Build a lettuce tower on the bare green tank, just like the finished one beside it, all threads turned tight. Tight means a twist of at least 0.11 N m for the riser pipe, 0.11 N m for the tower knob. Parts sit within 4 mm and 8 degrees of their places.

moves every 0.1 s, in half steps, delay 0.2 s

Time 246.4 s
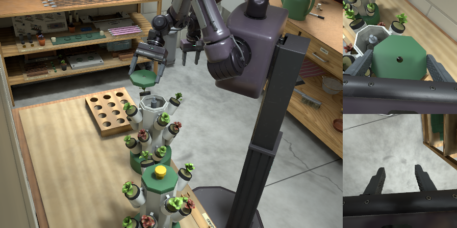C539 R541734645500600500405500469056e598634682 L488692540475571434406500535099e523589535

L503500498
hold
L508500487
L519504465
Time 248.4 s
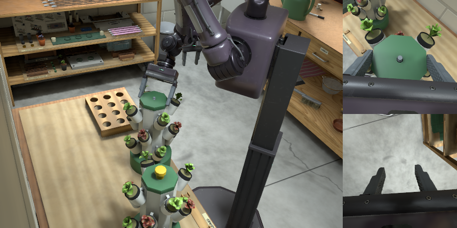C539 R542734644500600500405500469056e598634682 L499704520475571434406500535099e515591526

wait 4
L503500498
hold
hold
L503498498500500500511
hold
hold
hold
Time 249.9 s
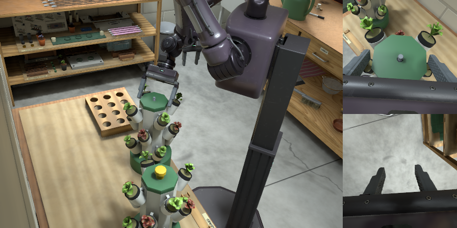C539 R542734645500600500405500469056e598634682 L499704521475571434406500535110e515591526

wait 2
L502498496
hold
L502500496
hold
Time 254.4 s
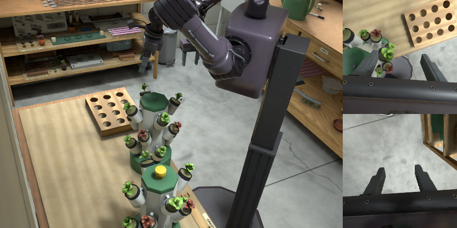C539 R541734644500600500405500468056e595634682 L486685551474596499497500600080e512596480

B499494544
B499492552
B498491559
B498490566
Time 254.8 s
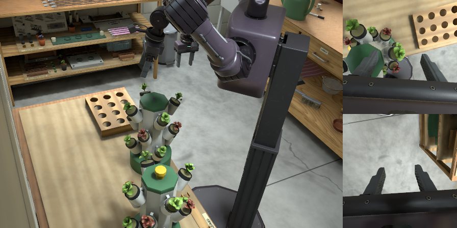C539 R531734639500600500410500457056e580634683 L488685540474596496485500599080e523596472

B498490571
B499489574
B499489576
B499488578
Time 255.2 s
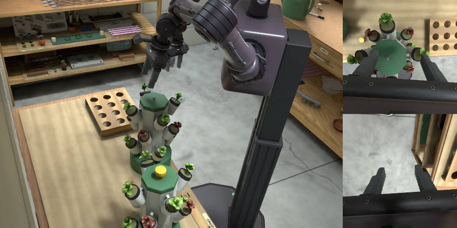C539 R517734627500600500420500439056e554634680 L495685522475596491465500594080e545596462

B498488578
B498489576
B498490573
B499490569
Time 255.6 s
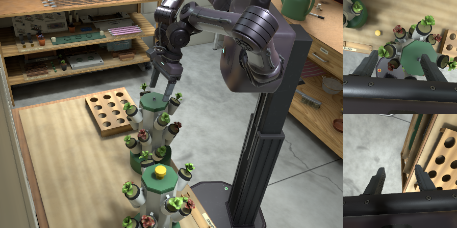C539 R503734611500600500437500422056e527634671 L507685503478597485444500583080e570596456

B499490564
B499491557
B499493549
B499494540
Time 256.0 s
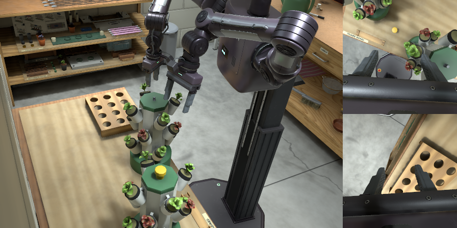C539 R495734594500600500455500411056e506634658 L521685489482597481428500569080e591596457

B499495531
B499497521
B499499511
hold
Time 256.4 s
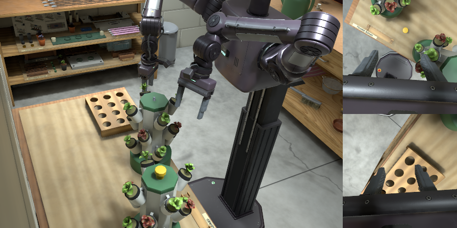C539 R492734584500600500465500406056e497634651 L530685483484597479420500560080e601596458

hold
hold
hold
L506500533502500499500
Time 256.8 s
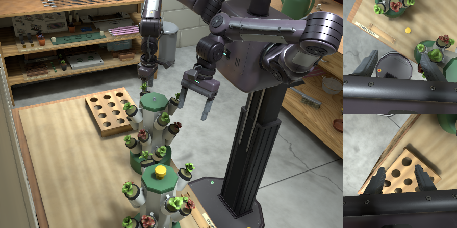C539 R492734583500600500466500406056e496634650 L531685482484596479420500559080e602596459

L509500565503498498496
L511498588505498497500
L513498601507498495494e457480535
L512500604508498494500e453482541
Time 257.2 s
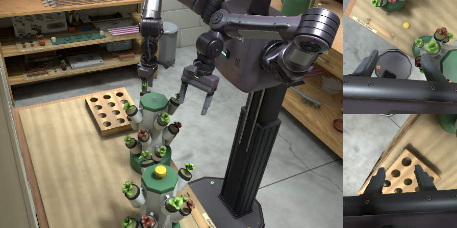C539 R492734583500600500466500406056e496634650 L532685494486597481419500559077e597594462

L511500602508500494500e450486540
L511500602508498497500e448490541
L511500602508498497495e448492544
L515500602510500493500e449496543
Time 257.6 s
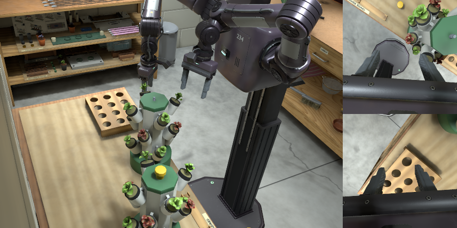C539 R492734583500600500466500406056e496634650 L534685518490598486418500558074e586590472

L518500588511500495497e460502530
L518500515510500498500e500510483
L517500437509502499500e544518435
L514502398507506500500e565524422
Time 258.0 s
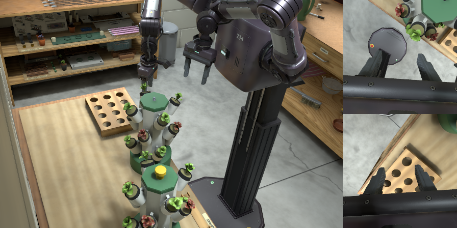C539 R491734584500600499466499406056e496634650 L536685533493599492418499557066e580590476

L510506393504508502495
L501520401499510508500
L491536414495516513500
L478556427492522520500
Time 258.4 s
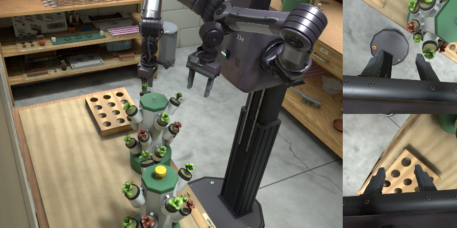C539 R492734582500600500466500406056e496634650 L538687510490599496422495562061e594596461

L470572440488528525496e507536465
L467582450486530529500e491540467
L464584459486532532500e482570454
L461586466486532532500e488606435
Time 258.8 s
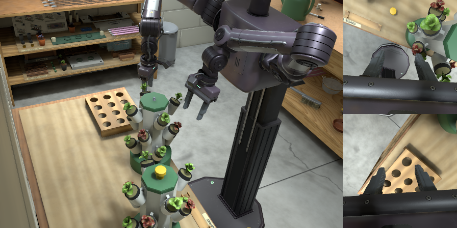C539 R492734583500600499466499406056e496634650 L531702497472596493437488577057e597605452

L463586468487532534496e511628436
L465582468486532532500e541630444
L468578469486530529500e558614461
L469576470488528528500e562592476
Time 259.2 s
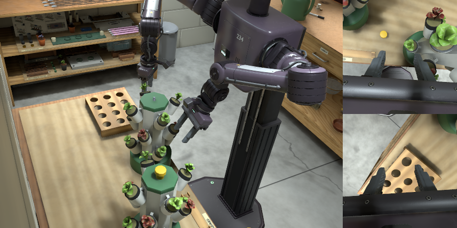C539 R491734583500600500466500406056e497634650 L523721490449586494461483591053e599630439

L469574473489526530500
L466576470487528531496e541572493
Re497502495 L464580467486530532500e523576498
L464582467486532532500e505580504
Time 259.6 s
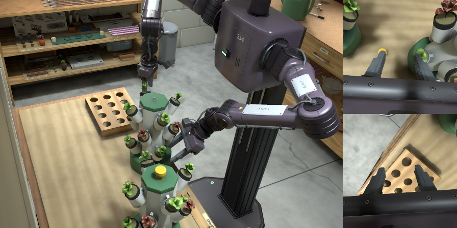C539 R492734583500600500466500406056e497634650 L515738483432573500484486598049e611648436

L466582465485532535500e489578508
L469576473486530532497e481574511
L475562481490526527500e478564513
L484540487494518519500e481544511
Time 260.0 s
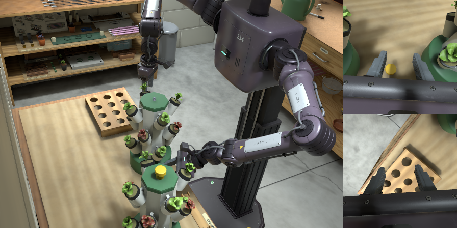C539 R492734583500600500466500406056e496634650 L508756476418557510510496599046e610664437

L492516496497508510500
hold
hold
hold
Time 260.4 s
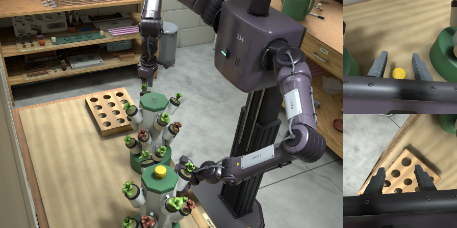C539 R492734583500600500466500406056e496634650 L506762474415550516518500598046e608670438

hold
hold
L500500500
hold
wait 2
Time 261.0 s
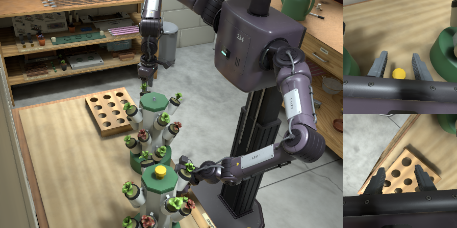C539 R492734583500600500466500406056e496634650 L505762474415550515518500598046e607670438

L502522503
L502546506
L502554506
L502550503
L504538502
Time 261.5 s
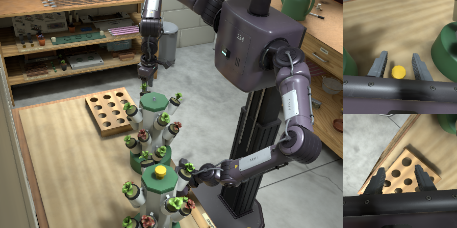C539 R492734583500600500466500406056e496634650 L505769475415550516518500598046e604675440

L503528500
L500522500
L501520502
L503512500
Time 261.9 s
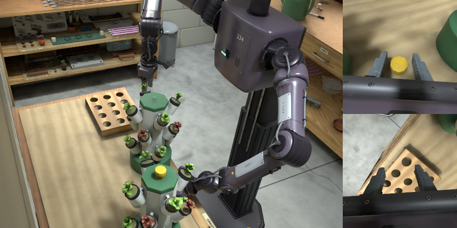C539 R492734583500600500466500406056e496634650 L505777475415550516518500598046e601681443

hold
L501498502
L501498502500500500491
hold
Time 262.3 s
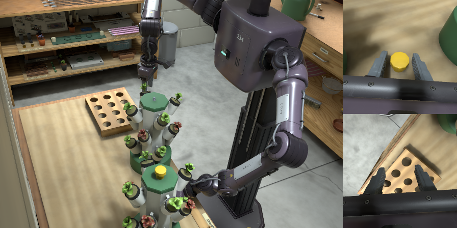C539 R492734583500600500466500406056e496634650 L505780475415550515518500598046e600682443

hold
L503498500500500500491
hold
L501498502500500500491
hold
